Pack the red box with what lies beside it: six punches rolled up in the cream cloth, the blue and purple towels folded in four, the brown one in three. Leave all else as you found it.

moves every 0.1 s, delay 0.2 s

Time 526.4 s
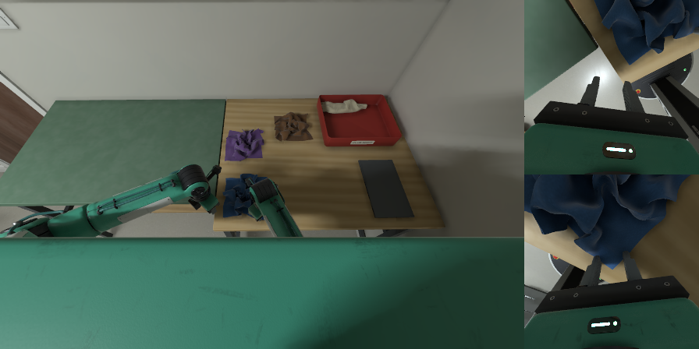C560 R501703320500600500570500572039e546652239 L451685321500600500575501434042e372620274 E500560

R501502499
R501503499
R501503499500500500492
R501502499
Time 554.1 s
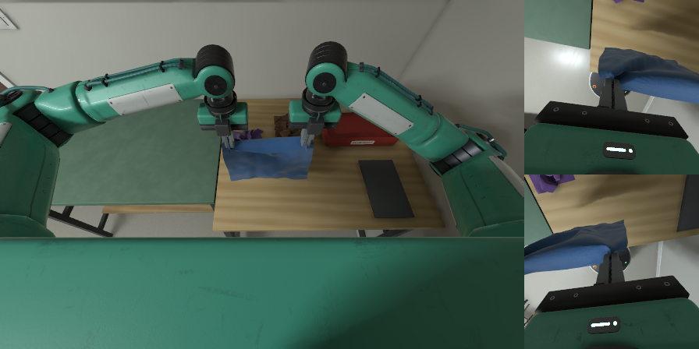C560 R529614341500600500600500502002e611595316 L478615341500600500600500502002e388575322 E500560

hold
hold
hold
hold
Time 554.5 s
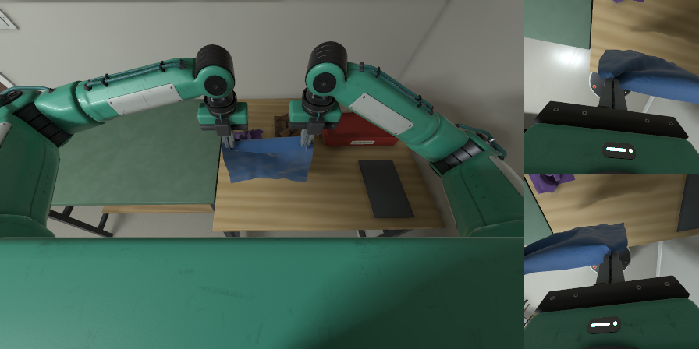C560 R529614341500600500600500502002e611595316 L478615341500600500600500502002e388575322 E500560

hold
hold
hold
hold
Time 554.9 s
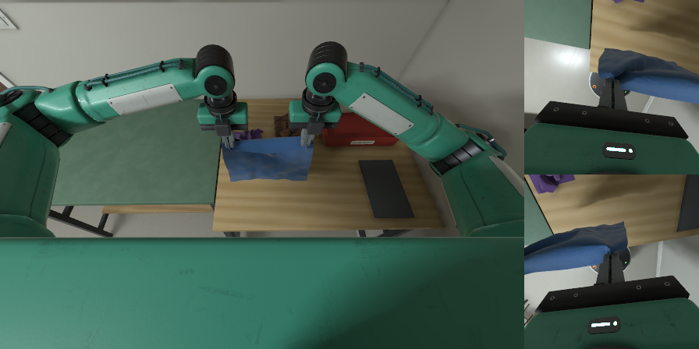C560 R529614341500600500600500502002e611595316 L478615341500600500600500502002e388575322 E500560

hold
hold
hold
hold
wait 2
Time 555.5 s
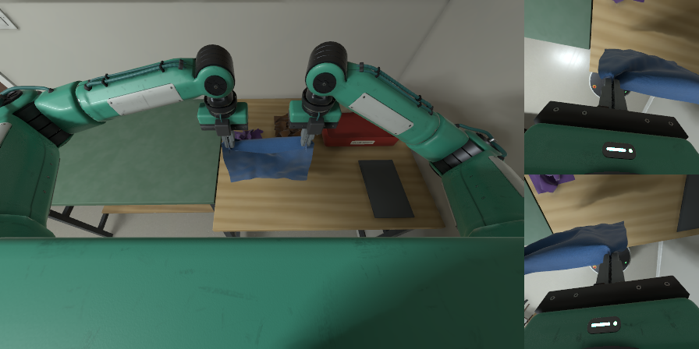C560 R529614341500600500600500502002e611595316 L478615341500600500600500502002e388575322 E500560

hold
R499502497e501497501 L500502497
R499505495e504495500 L500504494
R500506493e506495499 L500506492
R500507491e507495498 L500507491
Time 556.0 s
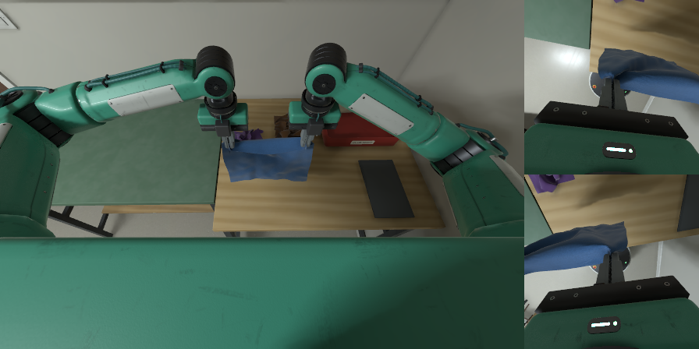C560 R529615341500600500600500502002e611594316 L478616340500600500600500502002e388575322 E500560

R500509490e508492499 L500509489
R501511488e509489499 L500510488
R500511487e509488499 L500511487
R500512486e509488499 L500512486
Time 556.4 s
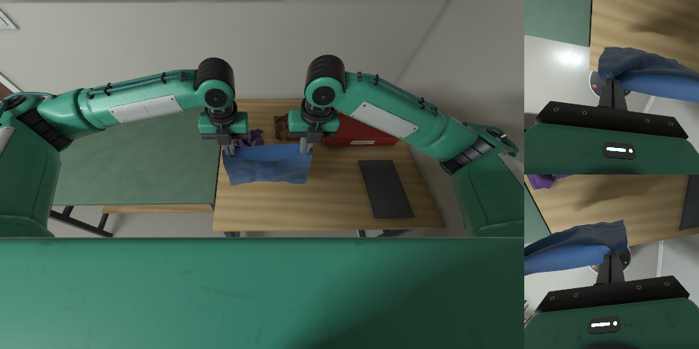C560 R529619337500600500600500502002e614591315 L478619337499600500600501502002e387577321 E500560

R500514485e508489499 L500513485
R500515484e506490499 L500515484
R500515485e505497497 L500515485
R500516486 L500517485
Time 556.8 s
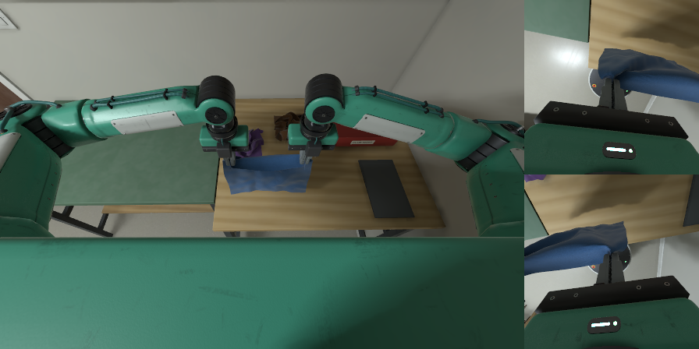C560 R529625332500600500600500502002e618586315 L478625331500600500600500502002e386580320 E500560

R500518487 L500518487
R500519489 L499518490
R500520493 L499520494
R500520497 L500520498
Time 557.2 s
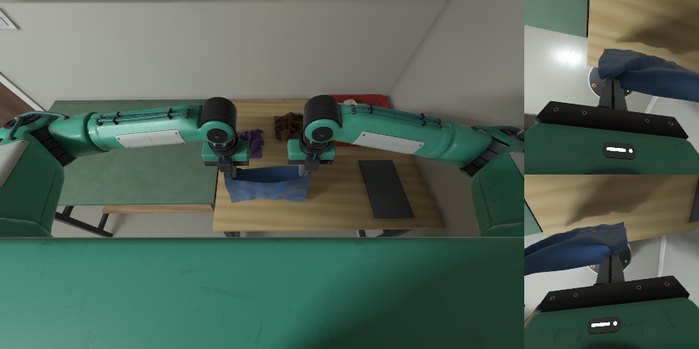C560 R529633326500600500600500502002e620588313 L478633326500600500600500502002e386585318 E500560

R500520502 L500520503
R501521506 L499520507
R500520511 L499520511
R500519514 L499519514500500500500
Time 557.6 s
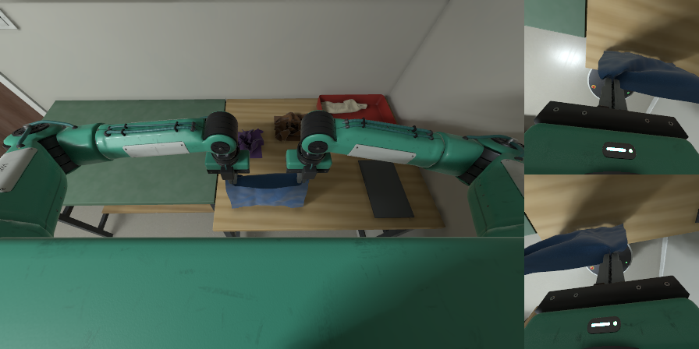C560 R529642326500600500600500502002e620592311 L478642326500600500600500502002e385589316 E500560

R500518516 L499518516
R500517517 L499517517
R500515517 L500515517
R500514518 L500514517e505501503
